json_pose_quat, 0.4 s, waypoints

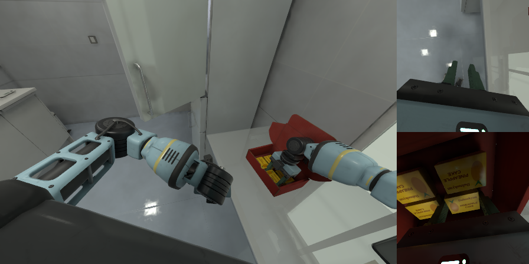R 539 -245 16, -11 17 -98, -86 -50 1, 67. L 362 35 99, 39 6 -92, 14 -99 -1, 27. Base. Head 14 40. Camera 112 21 595, 74 18 -64, 24 -97 0
{"right": {"position": [0.539, -0.245, 0.016], "rotation": [0.046, -0.862, 0.496, 0.090], "gripper": 0.067}, "left": {"position": [0.362, 0.035, 0.099], "rotation": [0.018, -0.977, -0.070, -0.203], "gripper": 0.027}, "base": [0.000, 0.000, 0.000], "head": [0.245, 0.705]}

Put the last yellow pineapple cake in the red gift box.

{"right": {"position": [0.542, -0.245, 0.014], "rotation": [0.042, -0.863, 0.495, 0.093], "gripper": 0.061}, "left": {"position": [0.372, 0.039, 0.108], "rotation": [0.018, -0.977, -0.069, -0.199], "gripper": 0.022}, "head": [0.247, 0.705]}
